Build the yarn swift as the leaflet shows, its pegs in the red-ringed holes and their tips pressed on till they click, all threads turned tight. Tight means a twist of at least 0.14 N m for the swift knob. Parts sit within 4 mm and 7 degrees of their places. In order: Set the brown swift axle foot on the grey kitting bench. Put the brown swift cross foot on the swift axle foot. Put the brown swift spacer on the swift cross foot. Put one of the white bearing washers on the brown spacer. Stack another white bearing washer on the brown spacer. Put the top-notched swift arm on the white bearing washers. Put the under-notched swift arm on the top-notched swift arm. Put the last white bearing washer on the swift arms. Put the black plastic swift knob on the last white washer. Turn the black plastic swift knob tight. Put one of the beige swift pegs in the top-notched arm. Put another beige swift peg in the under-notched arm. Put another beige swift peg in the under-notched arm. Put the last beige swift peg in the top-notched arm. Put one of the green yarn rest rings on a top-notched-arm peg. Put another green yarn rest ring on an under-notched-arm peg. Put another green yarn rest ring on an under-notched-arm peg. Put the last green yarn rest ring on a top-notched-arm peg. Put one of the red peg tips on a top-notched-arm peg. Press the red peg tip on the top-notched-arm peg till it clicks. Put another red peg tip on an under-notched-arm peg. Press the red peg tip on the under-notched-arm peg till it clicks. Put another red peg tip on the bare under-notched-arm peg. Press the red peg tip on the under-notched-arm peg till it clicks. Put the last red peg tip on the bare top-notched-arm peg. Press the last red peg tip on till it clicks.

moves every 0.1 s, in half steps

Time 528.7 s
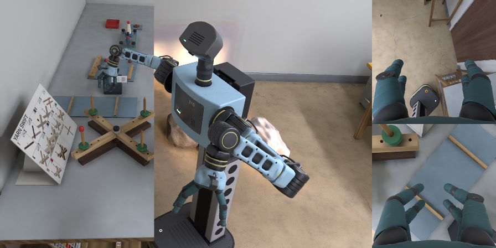C538 R405765663471591470428500569036t519474632i519526631m481527631r481473631e493720654 L526689399480588456402484513112t519566631i519434631m481434631r481566631e595688435

B496494500
B493487500
B489480500
B485474500
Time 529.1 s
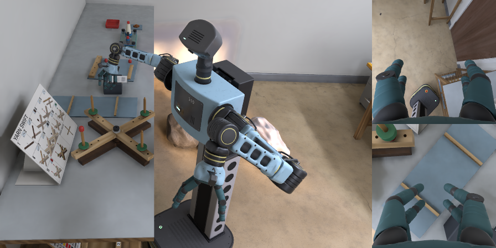C538 R405764670470591470428500569036t519474632i519526631m481527631r481473631e493720660 L525689406479588457402484513112t519566631i519434631m481434631r481566631e595688441

B481468500
B478462499
B475456499
B473452499
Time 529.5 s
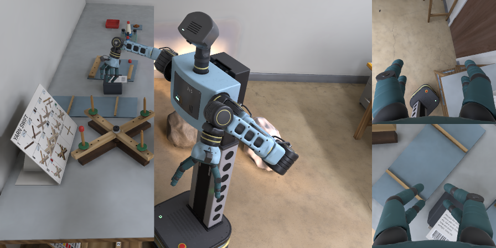C538 R404764687470591470428500570036t519474632i519526631m481527631r481473631e492720679 L523689423479588457402484513112t519566631i519434631m481434631r481566631e593688460

B471448500
B468445500
B466443499
B466441499
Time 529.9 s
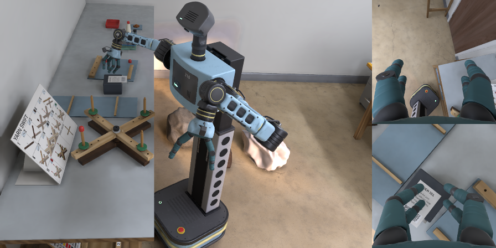C538 R401765719470591470428500570036t519474632i519526631m481527631r481473631e489720707 L520689455479588457402484514112t519566631i519434631m481434631r481566631e591688487

B465439499
B465438500
B465439500
B466441499
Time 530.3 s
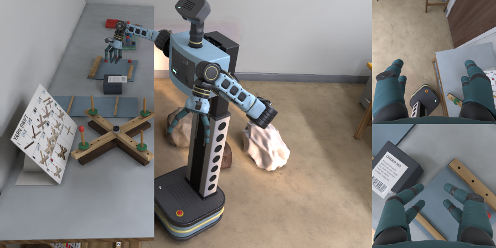C538 R399765751470591470428500570036t519474632i519526631m481527631r481473631e487720738 L518689486479588456402484514112t519566631i519434631m481434631r481566631e588688518

B467442499
B468445499
B470448500
B473452500
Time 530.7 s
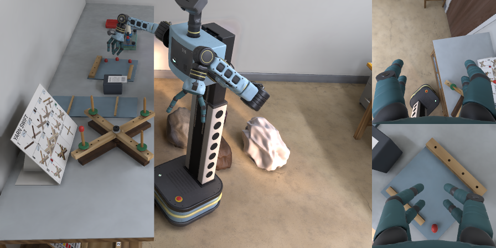C538 R397765778470591470428500570036t519474632i519526631m481527631r481473631e485720766 L515689514479588456402484514112t519566631i519434631m481434631r481566631e585688546

B475456500
B478462499
B481468499
B485474500
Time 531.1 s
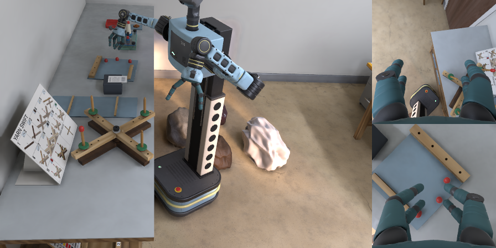C538 R396765797470591470429500570036t519474632i519526631m481527631r481473631e484720786 L514688533479587456402484514112t519566631i519434631m481434631r481566631e584688566

B488480500
B492486500
B496493500
hold
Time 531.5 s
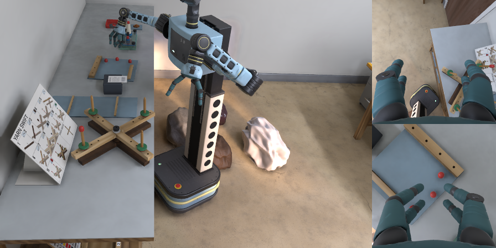C538 R395765803470591470429500570036t519474632i519526631m481527631r481473631e483720793 L513688538479587456402484514112t519566631i519434631m481434631r481566631e583688573

hold
hold
hold
hold
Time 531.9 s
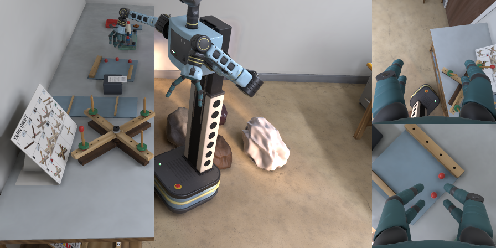C538 R395764802470591470429500570036t519474632i519526631m481527631r481473631e483720793 L513689537479588457402484514112t519566631i519434631m481434631r481566631e583688573

hold
hold
hold
R500502498
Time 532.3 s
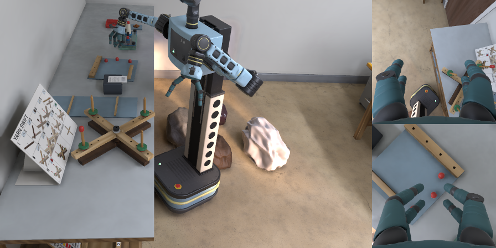C538 R395765802470591470429500570036t519474632i519526631m481527631r481473631e483720793 L513689537479588457402484514112t519566631i519434631m481434631r481566631e583688573

R500518498
R498536498
R498556498
R497566495500498500500e494520491
